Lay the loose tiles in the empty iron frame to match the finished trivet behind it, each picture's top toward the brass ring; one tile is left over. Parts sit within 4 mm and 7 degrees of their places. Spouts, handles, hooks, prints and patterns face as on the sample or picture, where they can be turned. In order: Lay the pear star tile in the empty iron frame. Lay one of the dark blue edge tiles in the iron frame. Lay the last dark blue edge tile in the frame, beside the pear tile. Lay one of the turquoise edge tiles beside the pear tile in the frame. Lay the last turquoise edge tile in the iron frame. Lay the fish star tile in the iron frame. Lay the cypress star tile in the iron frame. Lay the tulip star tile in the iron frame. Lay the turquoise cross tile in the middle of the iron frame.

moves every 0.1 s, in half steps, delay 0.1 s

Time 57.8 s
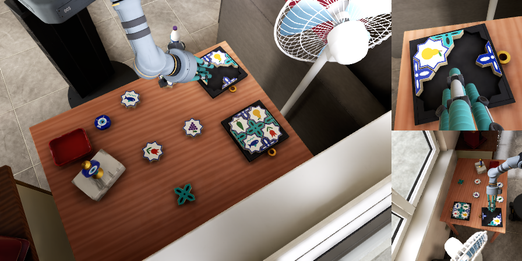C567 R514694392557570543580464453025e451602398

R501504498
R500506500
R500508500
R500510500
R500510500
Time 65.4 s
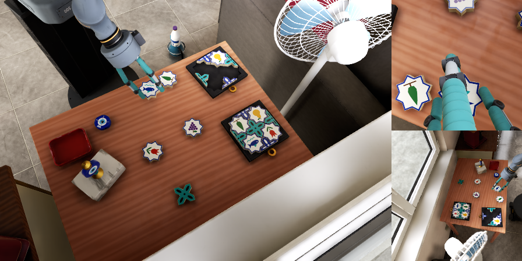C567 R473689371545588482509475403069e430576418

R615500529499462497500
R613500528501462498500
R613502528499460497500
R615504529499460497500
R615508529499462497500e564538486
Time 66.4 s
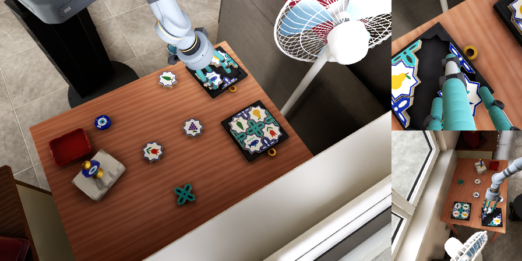C567 R524692386547587511563475426069e459588411

R509500501500498500500
hold
R500500500
hold
R500500500
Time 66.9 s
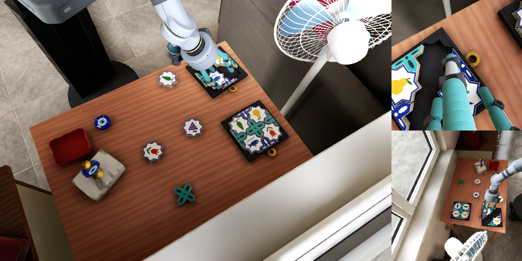C567 R526693387547587512564475427069e461589410

R500504500
R501508498
R500508500
R500508500
R500508500
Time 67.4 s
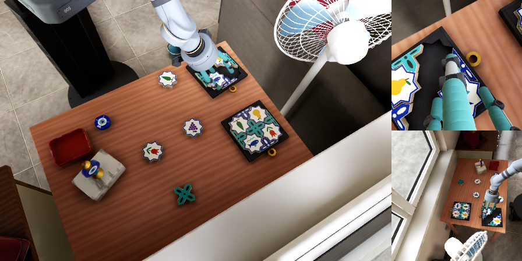C567 R526694386547587512564475427069e461590410

R500508500
R500508500
R500510500
R500510500
R500506500
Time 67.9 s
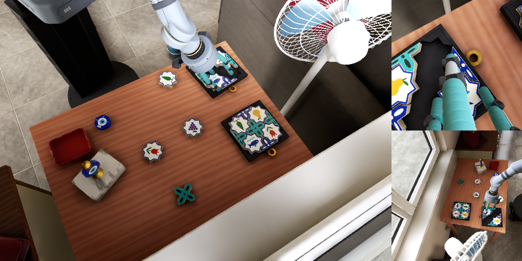C567 R526697386547587512564475427069e462591409

R500502500
hold
hold
R500500500500498500514
hold
hold
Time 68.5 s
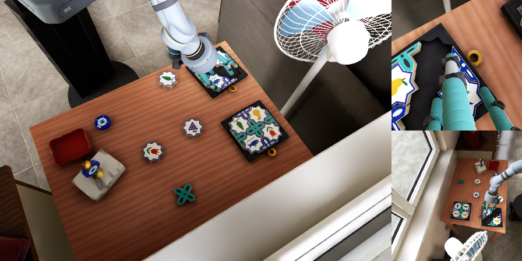C567 R526697386547587512565475428073e462592409

hold
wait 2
R500498500
R500492500
R497486501500502500500
R497478501
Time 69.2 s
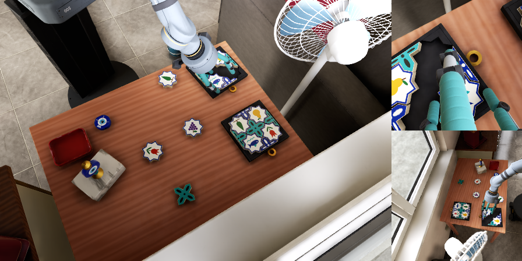C567 R526696386547587512565475428083e462592409

R493474500500508500500
R483472501500520500500
R472476503500532500500
R462482504500544500500
R452490505500556500500e471474560
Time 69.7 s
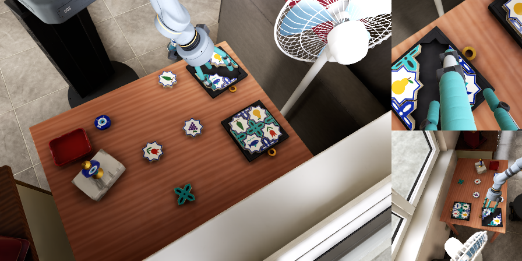C567 R523690386549587505553475419083e458584414

R446498503501560503500e473478561
R442500505501562503500
R440502501499564502500
R438502503499564502500
R436502507500564500500
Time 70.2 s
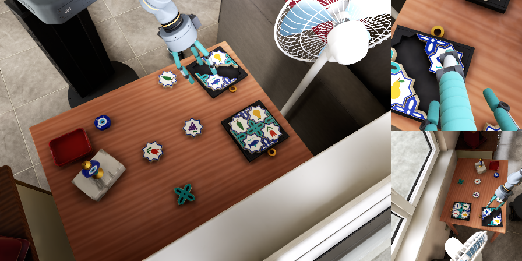C567 R508688387544587479502475403083e450578431

R439502506499564502500
R438504503501564503500
R437506505501564503500
R439508506499562502500
R444510506499558502500
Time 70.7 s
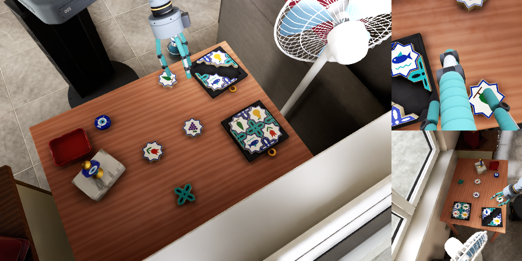C567 R491689388525587458446476419083e446577443

R451512506500552500500
R465510506500538500500e510504507
R476506504499524502500e511502502
R487504501499512502500e511504498
hold
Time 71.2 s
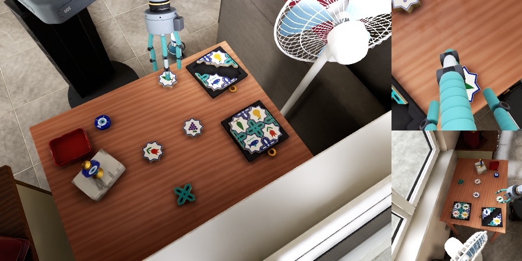C567 R479691390506587451418476447083e447579447

R500500500500502500500
hold
hold
R501506491
R502514482
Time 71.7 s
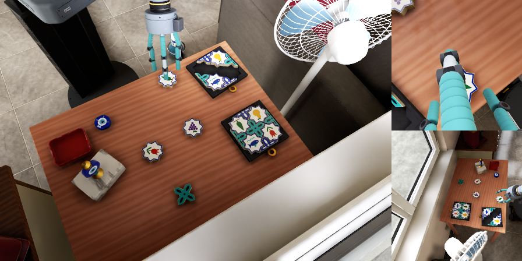C567 R478692390504587451417476450083e448579447

R501520479
R501522484
R501520491
R500520500
R502516501
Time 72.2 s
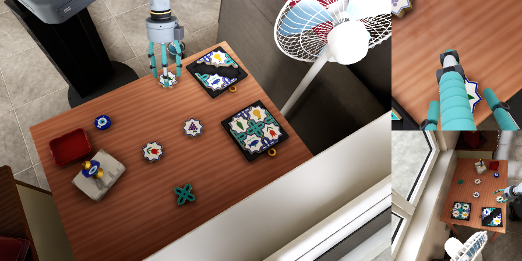C567 R479697386504587451417476450083e450584443

R500510500
R500504500
hold
hold
R500500500500500500476
hold
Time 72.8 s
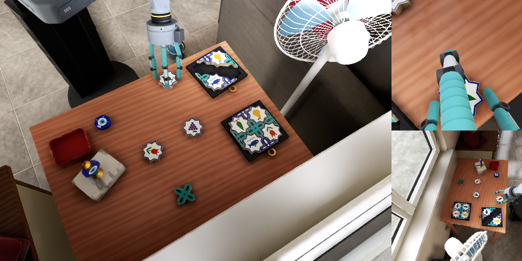C567 R479699386504587451417476450083e450586443

hold
hold
hold
hold
hold
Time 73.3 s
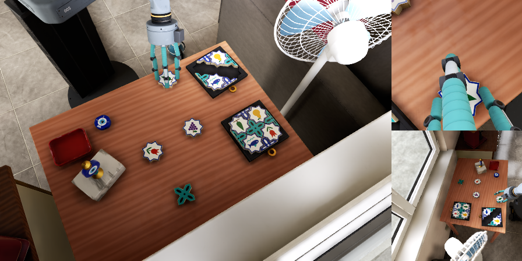C567 R479699386504587451417476450069e450586443

R500494500
R500486500
R502478501500498500500
R502470501500496500500
R508466503500486500500
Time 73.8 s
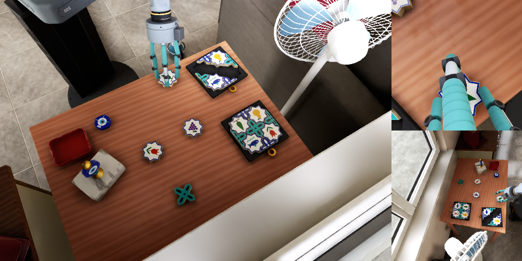C567 R479696386505587451417476449069e449583443

R516468505500474500500
R522476507500460500500
R528484508502448501500
R533492512502440501500
R536496514500436500500
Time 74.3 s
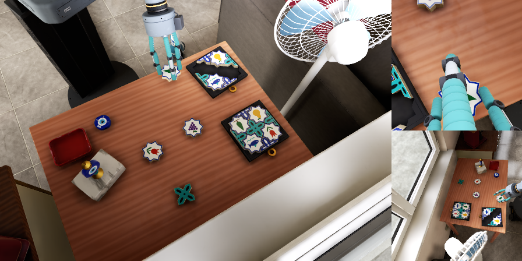C567 R484689388518587455436476427069e444577445

R535500516500436500500
R532500516500436500500
R534500514501436498500
R535500516501434498500
R532500516501436498500
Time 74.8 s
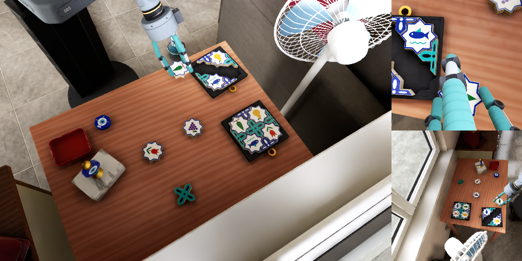C567 R493689392541587473489475404069e439578440

R532500516500436500500e508516462
R531498518500434500500e511520462
R529500518501436498500
R530500517501436498500
R530500517501436498500
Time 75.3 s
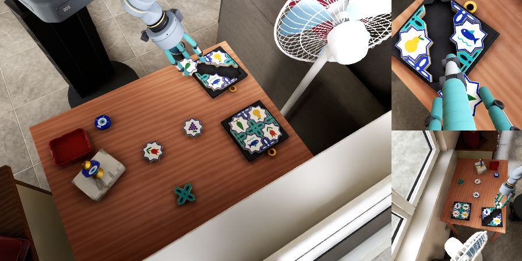C567 R501689397548588501547475415069e442582430

R530500517500436500500
R527504517501434498500
R525508516501436498500
R524512515501438498500e541546467
R522514514501446498500e539546473
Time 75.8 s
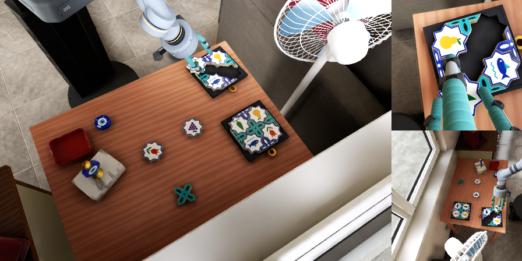C567 R509690401538588529588476458069e452589417

R517512511499456497500e533530474
R512508508499470497500e524518482
R507506504500482500500e515512491
R503500502500492500500e508506495
hold
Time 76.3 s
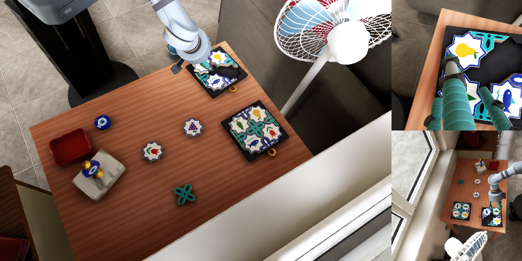C567 R513693404525587541597475493069e461597412

hold
hold
hold
R500504500
R500506500
R500508500
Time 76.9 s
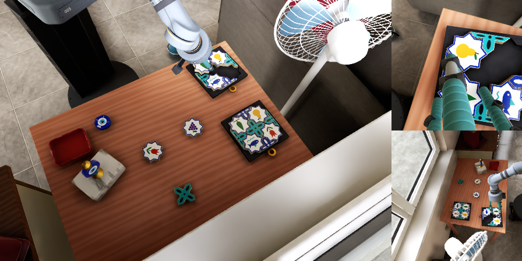C567 R513693404525587541597475494069e461598411

R500508500
R500508500
R501508498
R501508498
R500510500
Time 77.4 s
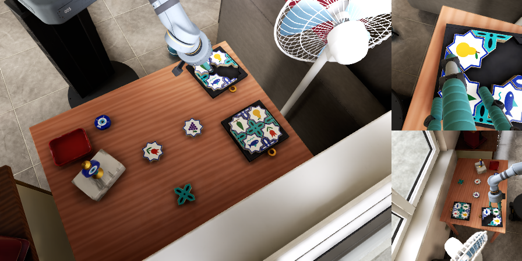C567 R513695404525587541597475494069e461599411

R500510500
R500508500
R500504500
hold
hold
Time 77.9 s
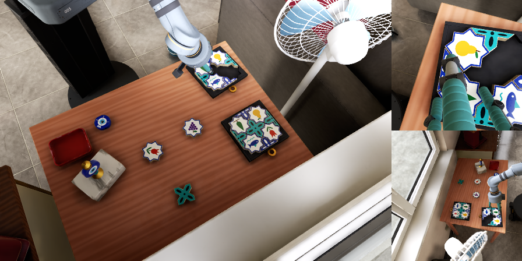C567 R513697404525587541597475494069e462600410

R500500500500500500510
R500500500500500500508
hold
hold
R498498499
R500494500
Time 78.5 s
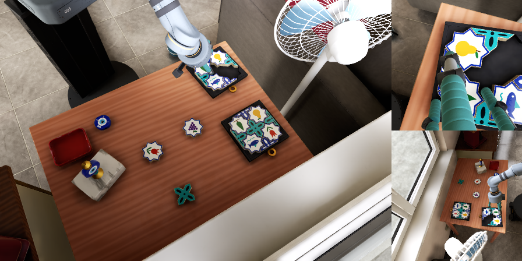C567 R513697404525587541597475494077e462600411

R498486499
R498478496500502500500
R493472486501508498500
R485470469501518498500
R471474446504530498500
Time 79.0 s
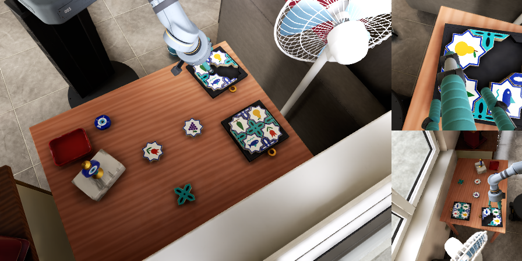C567 R512693402527587541596475491077e460597411

R459482424505542496500e449490472
R451490409505550496500
R447496402505556496500
R443500397503558495500
R441500393503560495500
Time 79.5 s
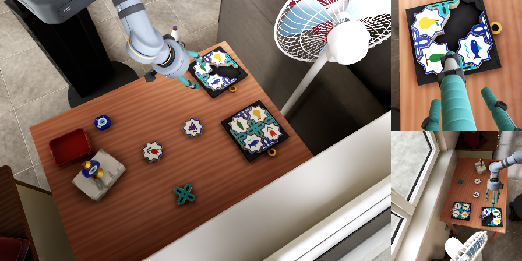C567 R502688381544585530584473453077e447593403

R441498395502558494500
R442500394500558493500
R441500395500558493500
R440502397500558493500
R438504393499560494500e460520496
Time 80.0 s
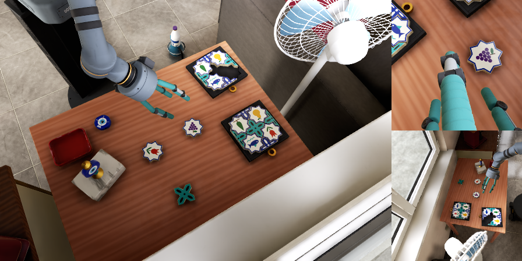C567 R486688352559581502544470416077e432592396

R439506396499560494500
R445508405497554493500
R450510418496546495500
R462508437497536498500
R477504462497524498500
